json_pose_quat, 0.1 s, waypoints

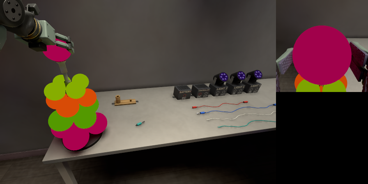R 806 221 487, 86 -1 -51, 0 -100 1, 98. Base. Head -9 30. Camera 245 -14 587, 86 -14 -50, -16 -99 0
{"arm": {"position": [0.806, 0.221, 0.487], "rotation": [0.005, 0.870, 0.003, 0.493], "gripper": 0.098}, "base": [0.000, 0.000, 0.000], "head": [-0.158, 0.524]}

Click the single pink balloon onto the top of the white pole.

{"arm": {"position": [0.806, 0.221, 0.482], "rotation": [0.003, 0.869, 0.009, 0.495], "gripper": 0.090}, "head": [-0.147, 0.524]}
